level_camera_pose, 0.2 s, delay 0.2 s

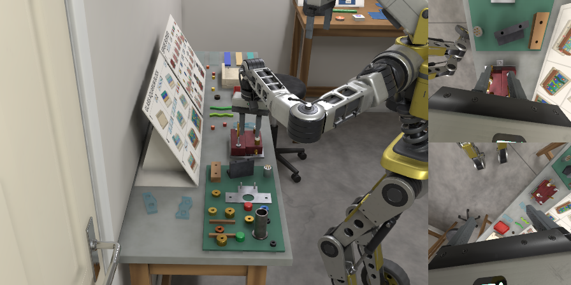R 349 526 1572, 0 100 0, -62 0 -78, 110. L 120 768 1319, 0 100 0, -97 0 24, 36. Camera 889, 1 52 85, 100 -1 0
R587631643500600500438500422110 L530692580500600500403500524036

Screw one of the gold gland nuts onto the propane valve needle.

L524698556500600500400500498036
